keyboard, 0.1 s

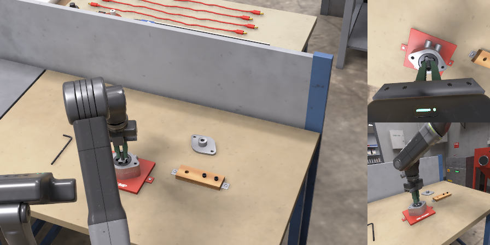R -259 1356 1366, 0 100 0, 100 0 3, 11. Base. Camera 1443, -3 67 74, 100 5 0

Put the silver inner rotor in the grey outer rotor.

> x11
